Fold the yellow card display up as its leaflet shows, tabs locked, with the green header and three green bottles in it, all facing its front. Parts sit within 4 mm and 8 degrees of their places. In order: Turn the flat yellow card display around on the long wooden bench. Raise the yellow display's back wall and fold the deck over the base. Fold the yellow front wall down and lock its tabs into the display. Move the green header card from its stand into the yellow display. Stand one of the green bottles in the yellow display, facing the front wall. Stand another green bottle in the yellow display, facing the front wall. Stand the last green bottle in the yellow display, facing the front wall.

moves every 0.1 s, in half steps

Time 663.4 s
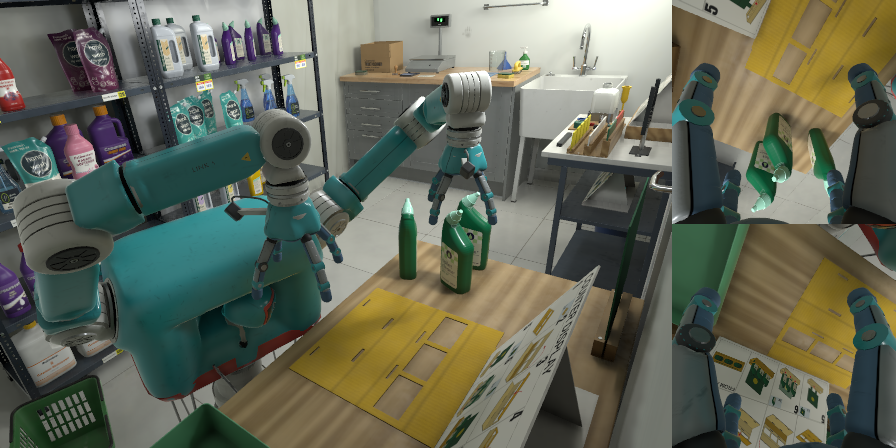C526 R478592391500600500581499558126t500427623i572500623m500572623r428500623e411555370 L552593441500600500419500441126t500573623i573500623m500427623r427500623e543567508

R499498501 L499498501
R499492501e505506490 L499492501e507504499
R497480503e515514478 L497480503e516506494
R500466503e523512474 L500466503e520498493
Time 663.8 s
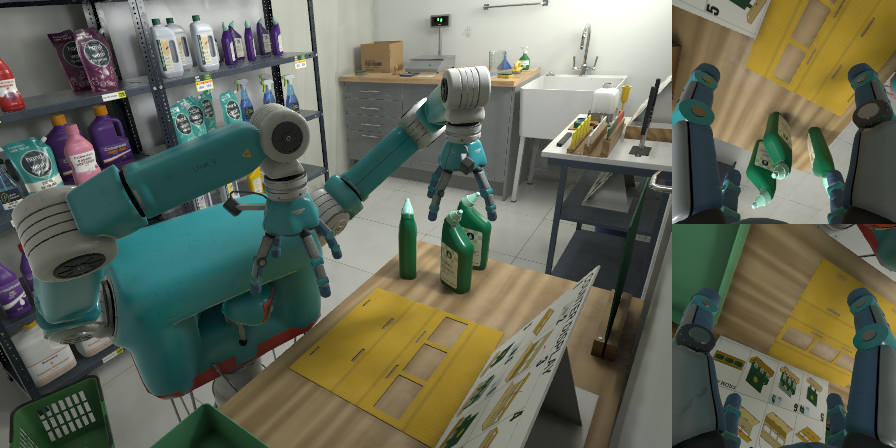C526 R477590392500600500581499558126t500427623i572500623m500572623r428500623e412557368 L551590442500600500419500441126t500573623i573500623m500427623r427500623e544568507

R500454503499500499500e524502479 L500454503e519486491
R497446503e522492488 L497446503499500499500e513474491
R499448501e517486495 L497448503e506466495
R499452501e514482498 L499452501e500460497
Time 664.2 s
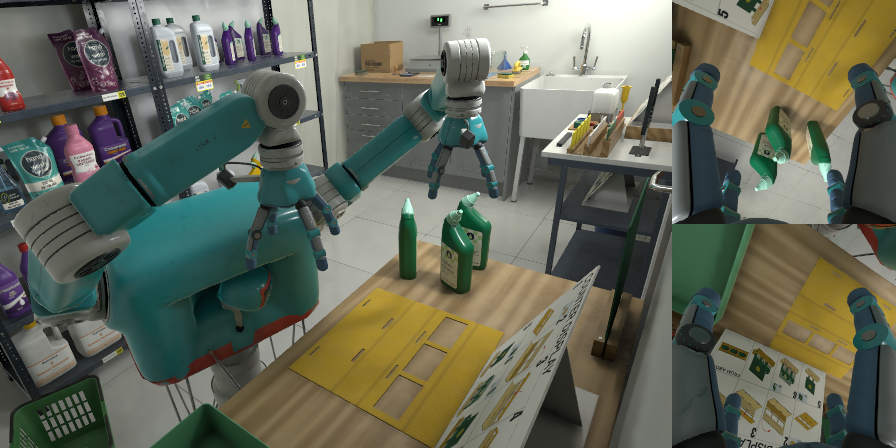C526 R477578392501600500581499558126t500427623i572500623m500572623r428500623e417555365 L551579442500600499419500441126t500573623i573500623m500427623r427500623e547562505

R499458501e511480498 L500458500e499458499
R500462500e511480498 L500460500e499460499
R500458500e510480499 L499458501e499460499
R499458501e508476500 L499458501e499460499
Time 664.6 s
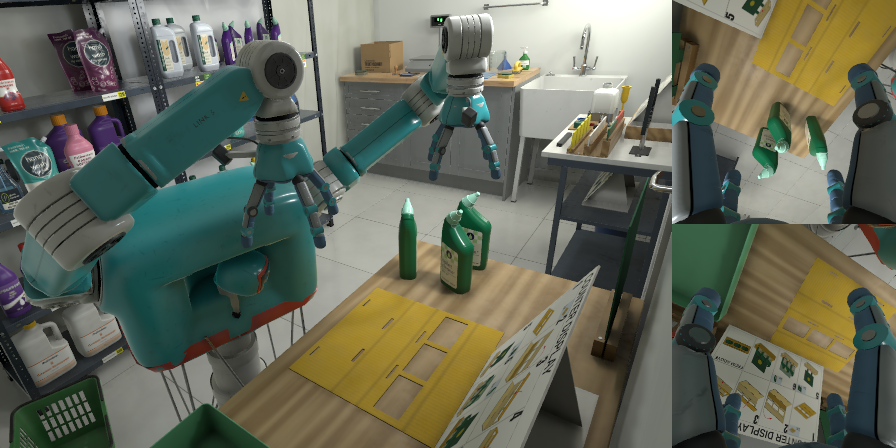C526 R478570392501600500581499558126t500427623i572500623m500572623r428500623e419551365 L551570442500600500419500441126t500573623i573500623m500427623r427500623e546553505

R499460501e504472502 L499460501e499460499
R500462500e501468501 L500462500e499462499
R500466500501500501500e500468500 L500466500501500501500e500464500
R500478500e499474496 L500478500e503470503
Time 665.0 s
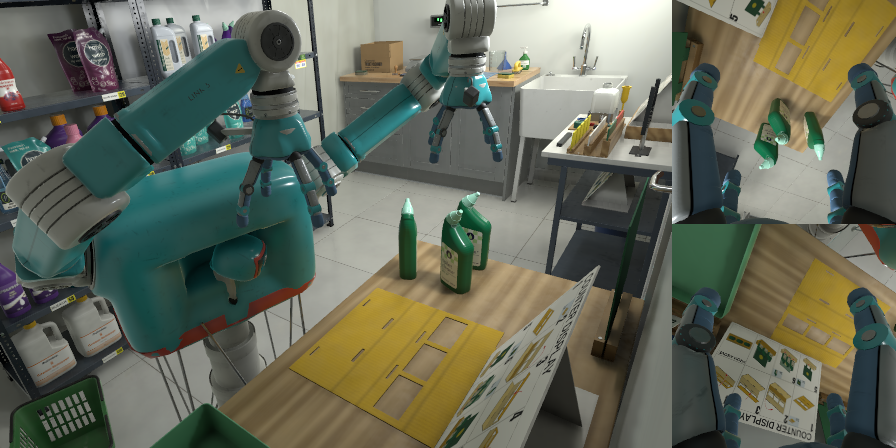C526 R478562392500600500581499558126t500427623i572500623m500572623r428500623e420544365 L552563442500600500419500441126t500573623i573500623m500427623r427500623e546545505

hold
hold
hold
L499494501
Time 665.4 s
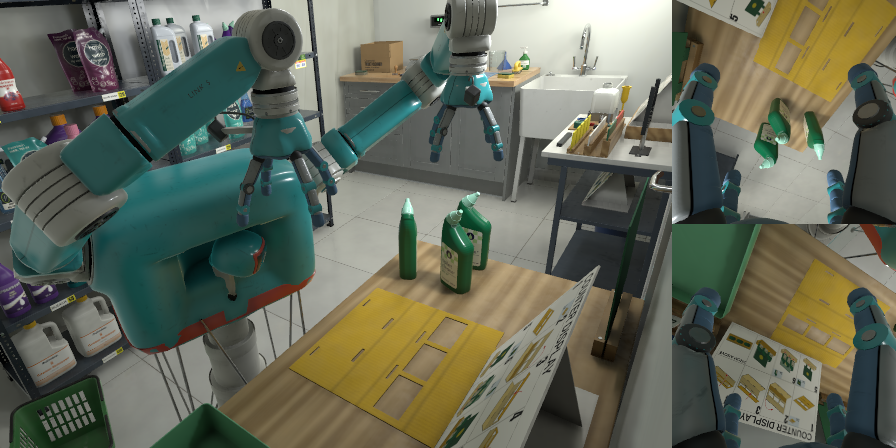C526 R478562391500600500581500558126t500427623i572500623m500572623r428500623e420542364 L552563441500600500419500441126t500573623i573500623m500427623r427500623e546543505

hold
B499500499
B496500494
B491500485
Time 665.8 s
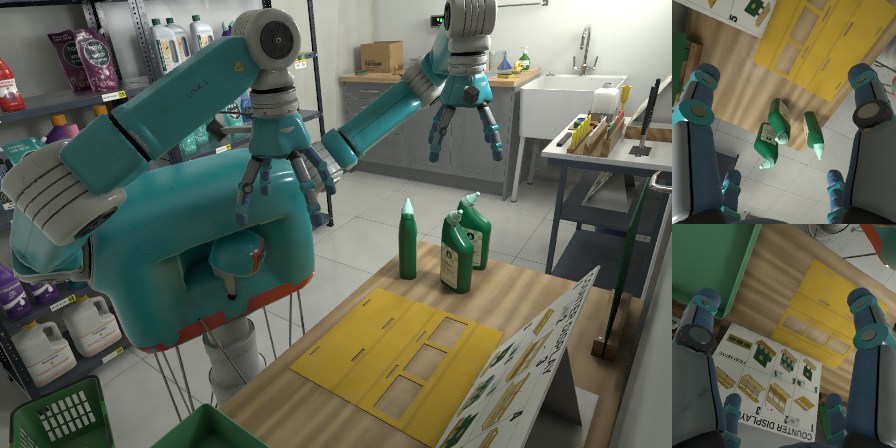C526 R477562392500600500582500557126t500427623i572500623m500572623r428500623e419542365 L551563441500600500419500441126t500573623i573500623m500427623r427500623e546543505

B485500475
L496496504 B480500466
L497496503 B474499457
B469498447
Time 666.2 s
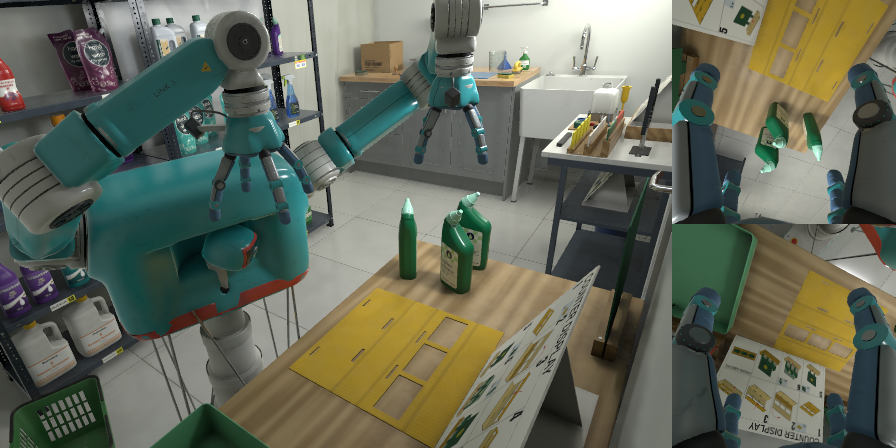C526 R466562396500600500586500550126t500427623i572500623m500572623r428500623e408542373 L544563439500600500414500449126t500573623i573500623m500427623r427500623e546543503

B465498435
R497496503 L497496503 B461498424
R497498500 L499498499 B457497414
R497498500 L499498499 B454497403
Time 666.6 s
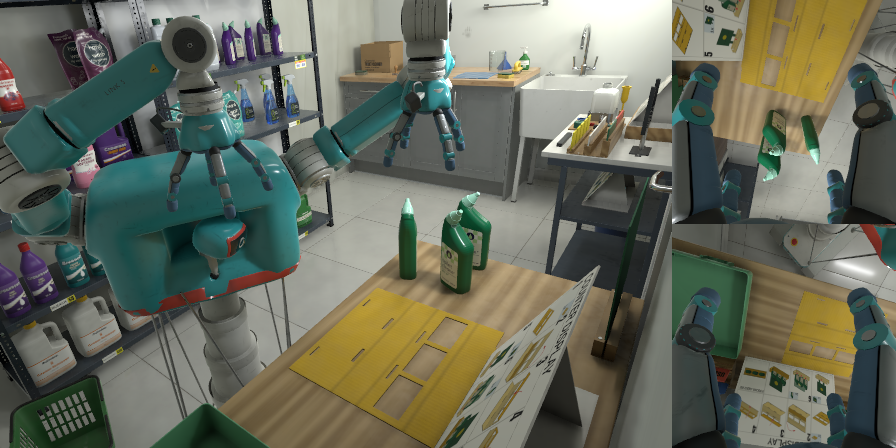C526 R450562404500600500593500538126t500427623i572500623m500572623r428500623e388542391 L534563435500600500408500461126t500573623i573500623m500427623r427500623e543543498

R497496500500502500500 B452497397
B451496395
R501498501 L500498500 B451495393
B451494391
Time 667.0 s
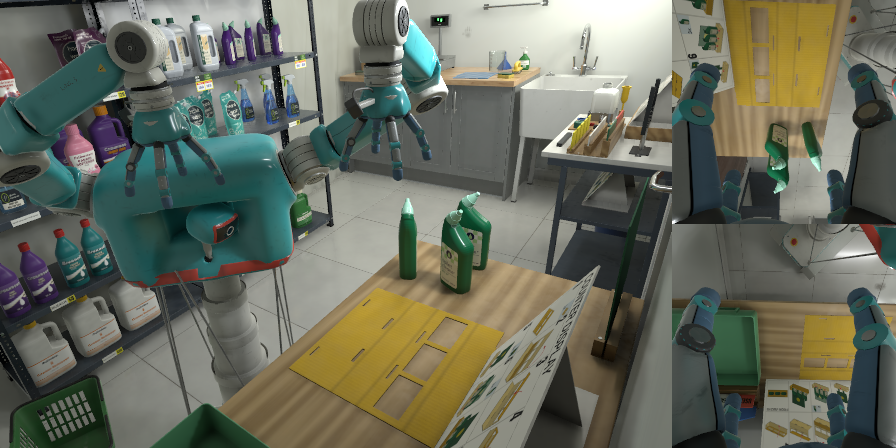C526 R424562420500600500599500512126t500427623i572500623m500572623r428500623e364542419 L513563429500600500401500486126t500573623i573500623m500427623r427500623e540543489

B450493390
B450492392
B452490397
B454488401
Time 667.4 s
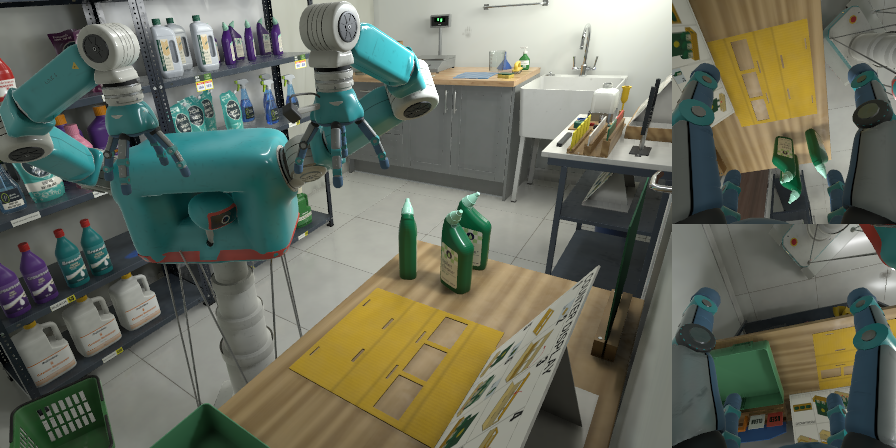C526 R406562438500600500599500489126t500427623i572500623m500572623r428500623e346542452 L494563426500600500400500509126t500573623i573500623m500427623r427500623e533543478

B456487403
B459486408
B463485416
B467483423
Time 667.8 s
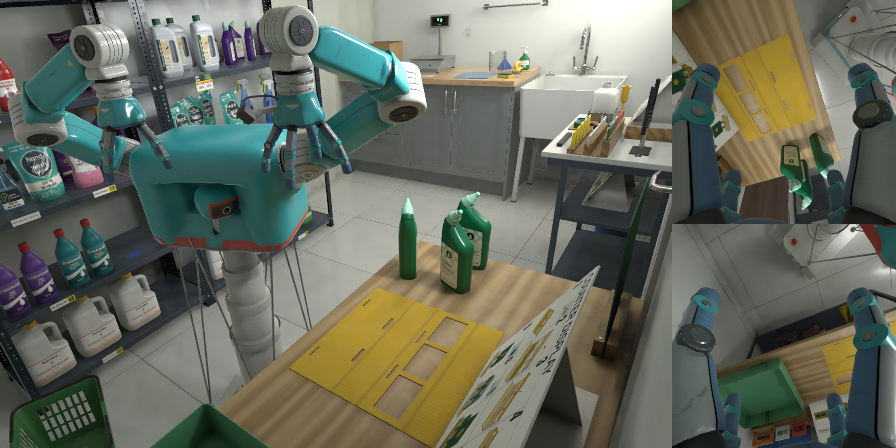C526 R395562455500600500596500472126t500427623i572500623m500572623r428500623e338542480 L480563427500600500403500526126t500573623i573500623m500427623r427500623e527543471

B472482429
B477481439
L501498499 B482480448
R501498499 L503498500 B488479456
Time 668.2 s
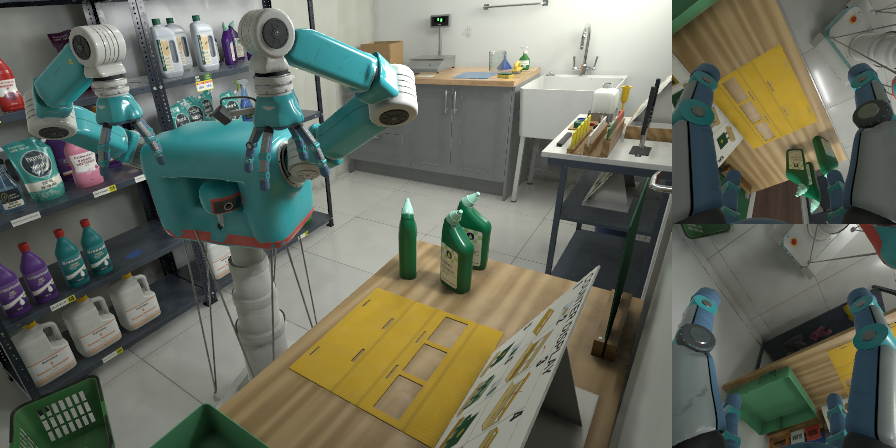C526 R389562463500600500593500463126t500427623i572500623m500572623r428500623e335542495 L471562428500600500407500535126t500573623i573500623m500427623r427500623e523543467

hold
hold
R503498497500498500500 L503500500
hold
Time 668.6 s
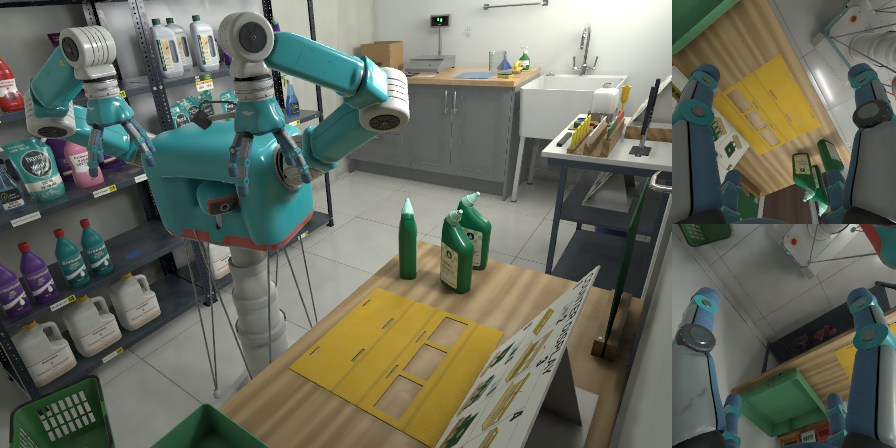C526 R386562463500600500591500459126t500427623i572500623m500572623r428500623e333542500 L466563424500600500408500540126t500573623i573500623m500427623r427500623e518543461

hold
hold
hold
hold
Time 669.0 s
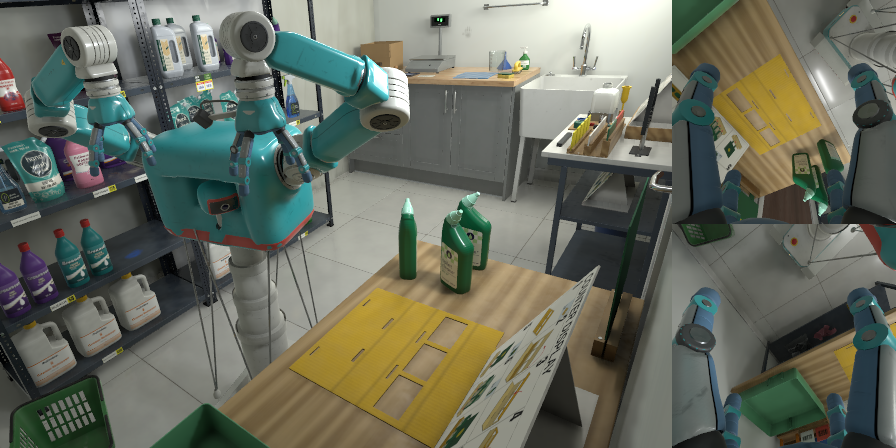C526 R386562463500600500591500459126t500427623i572500623m500572623r428500623e333542500 L466563425500600500408500540126t500573623i573500623m500427623r427500623e518543461

hold
hold
B500500500
Li505500498r495500498
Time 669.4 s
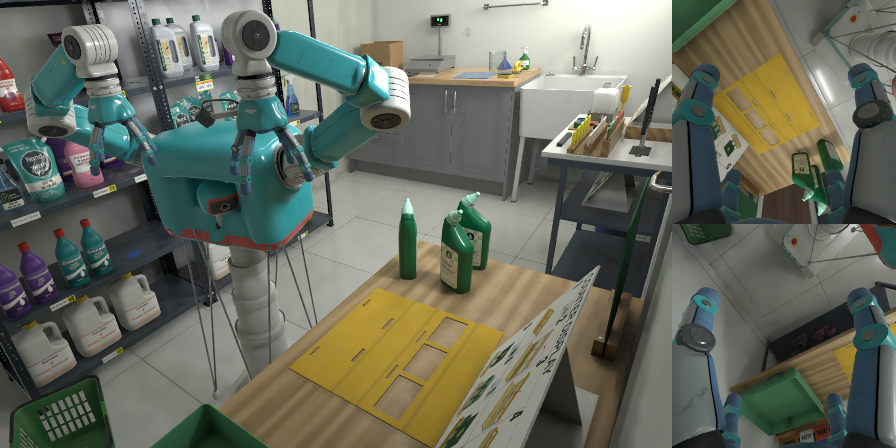C526 R386562463500600500592500460126t500427623i572500623m500572623r428500623e333542499 L466563425500600500408500539126t500573623i573500623m500427623r427500623e518543461

Li512500494r488500494
R500498506 L498496504i516500491r484500491
R501494510 L498494507i513500492
Li511500492r489500492
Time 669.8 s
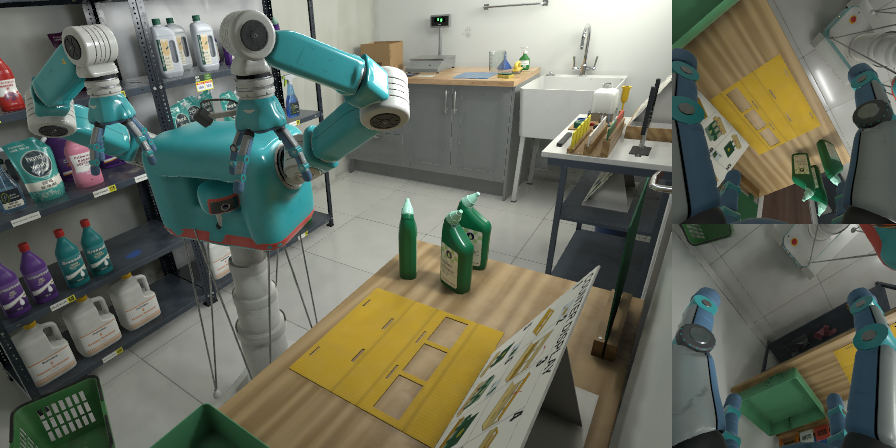C526 R386562464500600500591500459126t500427623i572500623m500572623r428500623e333542499 L466562425500600500408500540126t500573623i587500616m500427623r413500616e518543461

Li510500492r490500492
L501498501i507500494
R503498503 L505496506
R504498502 L511504501500498500500t500499501m500502501r498500499
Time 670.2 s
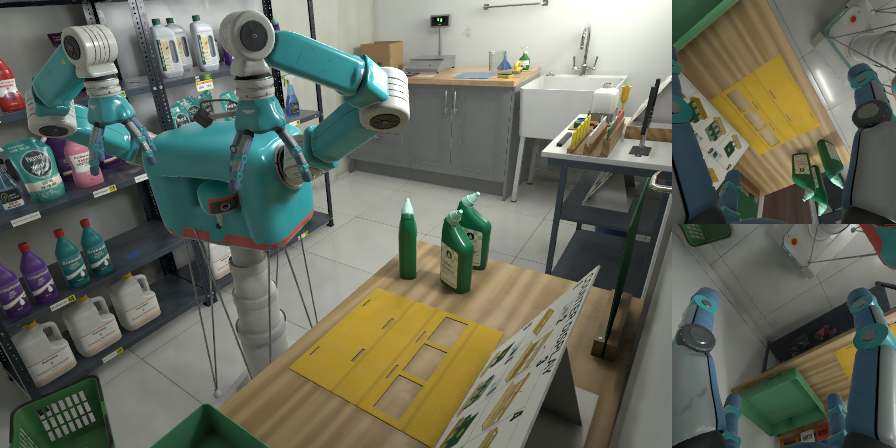C526 R385562464500600500591500459126t500427623i572500623m500572623r428500623e333542500 L466563425500600500408500540126t500573623i596500609m500427623r404500609e518543461

L524526484500494500500t500493502i499500501m500511503r501500501
L543548470500488500500t500498501i501500500m500502501r500500501
L562570461500480500500t500492502i499500501m500512503r503500502
L573584459500472500500t500501499i501500500m500499499r500500499
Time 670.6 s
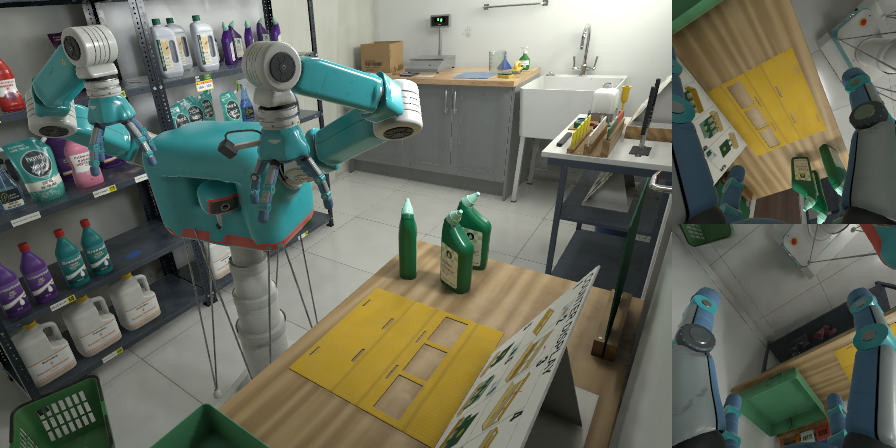C526 R386562463500600500591500459126t500427623i572500623m500572623r428500623e333542500 L476576418500600501404500528118t500567625i596500609m500435626r406500610e524549462

L579592462499466501500t500494501i497500502m500510502r501500501
L581594465499462501500t500505498i501500499m500493497r498500498
L584596473500458500500
L584598483499456499500t500505498r497500497
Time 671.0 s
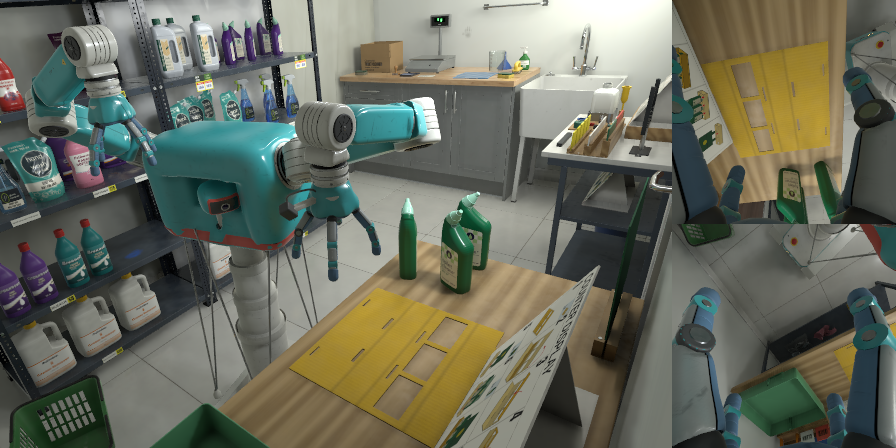C526 R386562463500600500591500459126t500427623i572500623m500572623r428500623e333542500 L492595411500600501400500503122t500569624i595500609m500434624r407500612e533558468

L585598493499456499500
L586596500499456501500
L586596512499456501500
L585596523500456500500
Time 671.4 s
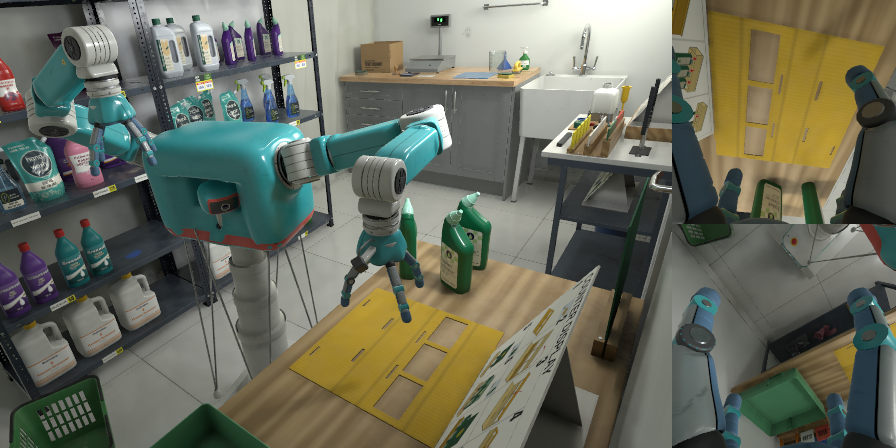C526 R386562463500600500591500459126t500427623i572500623m500572623r428500623e333542500 L514620411500600500406500465126t500571623i596500608m500430623r407500612e541564477

L583592533500460500500e526524547
L576590537499464499500
L559592533500470500500
L542594526500476500500
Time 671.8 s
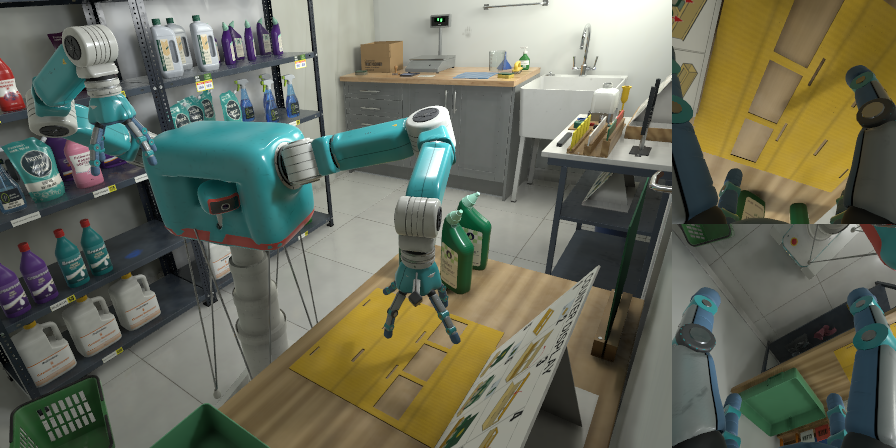C526 R386562464500600500591500459126t500427623i572500623m500572623r428500623e333542500 L529641419500600500418500442126t500571623i596500608m500430623r407500612e545568486

L525590515500482500500
L511582506500488500500
L504564502
L501544501
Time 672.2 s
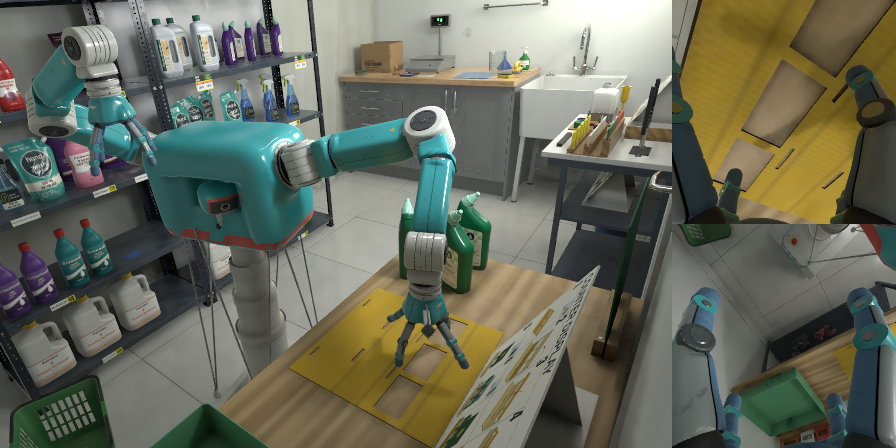C526 R386562463500600500591500459126t500427623i572500623m500572623r428500623e333542500 L531656420500600500423500436126t500571623i596500608m500430623r407500612e544567482

L500520503
L499502501
hold
hold
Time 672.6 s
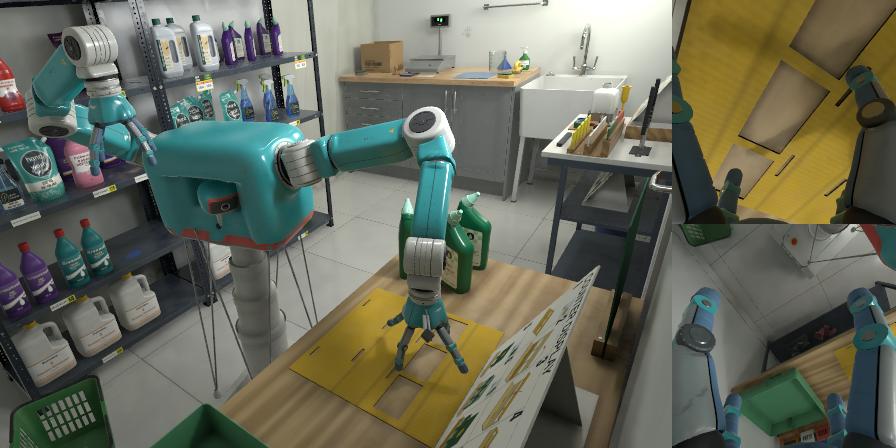C526 R386562463500600500591500459126t500427623i572500623m500572623r428500623e333542500 L531659420500600500423500436126t500571623i596500608m500430623r407500612e543567480

hold
hold
hold
L501494501
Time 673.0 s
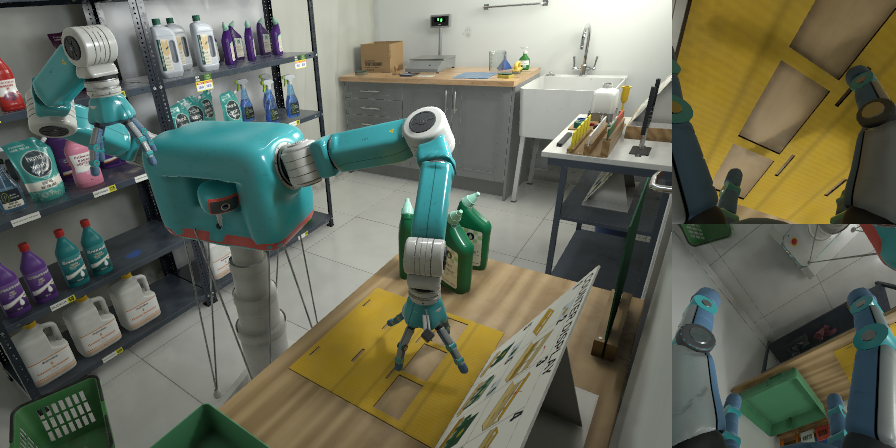C526 R386562463500600500591500459126t500427623i572500623m500572623r428500623e333542500 L531659420500600500423500437126t500571623i596500608m500430623r407500612e543567480

hold
hold
hold
L503516497
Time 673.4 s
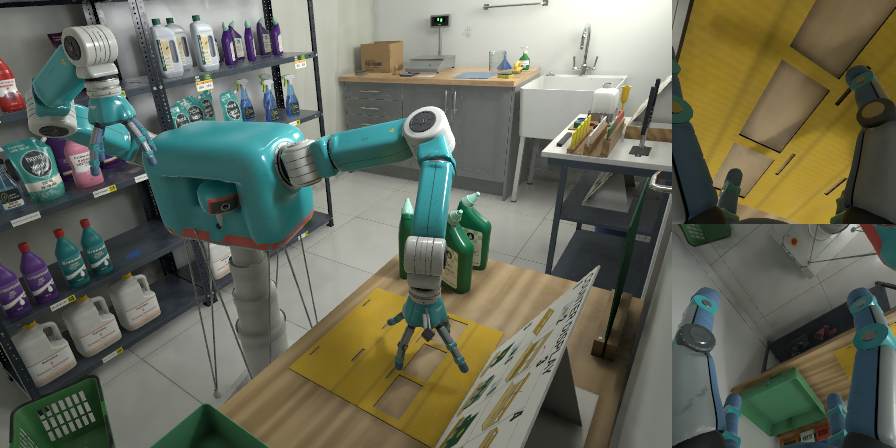C526 R386562463500600500591500459126t500427623i572500623m500572623r428500623e333542500 L531659420500600500423500436126t500571623i596500608m500430623r407500612e543567481

L506540492
L505536493500498500500
L503516497
L500502503499506499500
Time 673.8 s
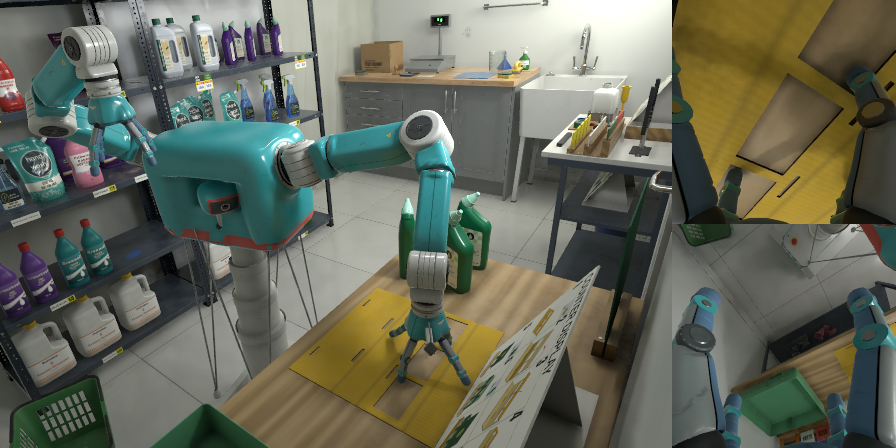C526 R386562463500600500591500459126t500427623i572500623m500572623r428500623e333542500 L532666419500600500423500436126t500571623i596500608m500430623r407500612e541568475

L494498503499516499500
L470500505499526501500
L440502511500532500500
L427500512500534500500
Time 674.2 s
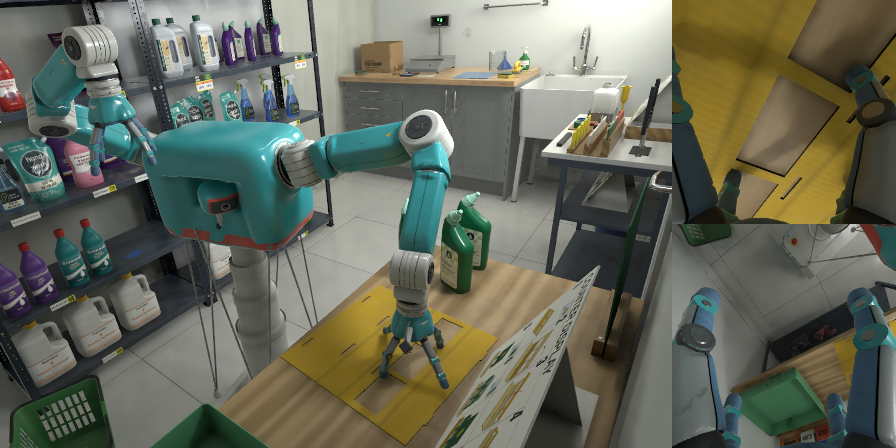C526 R386562464500600500591500459126t500427623i572500623m500572623r428500623e333542500 L523666420500600500412500453126t500571623i596500608m500428622r407500612e541568475

L427500509500536500500
L435500505500536500500m500502501
L442500501500536500500
L448500499500536500500
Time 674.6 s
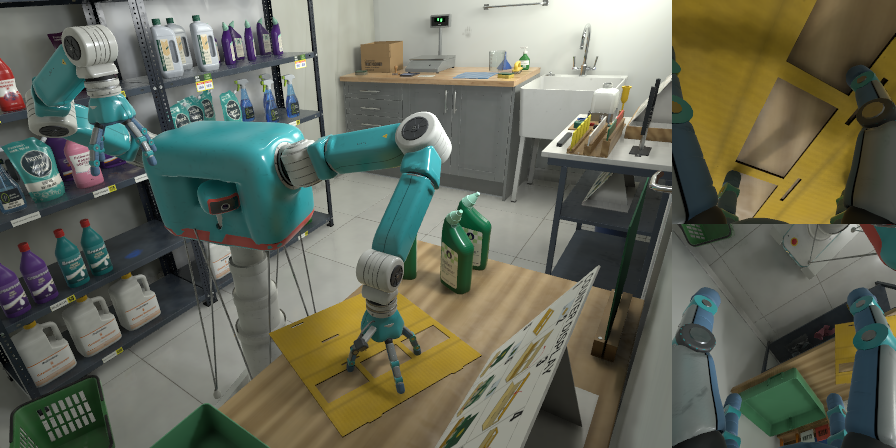C526 R386562464500600500591500459126t500427623i572500623m500572623r428500623e333542500 L509666421500600499402500479126t500571623i596500608m500428622r407500612e539568471

L451500496500536500500m500503502
L455500495500536500500
L461500492501538499500m500504502
L464500490501538499500
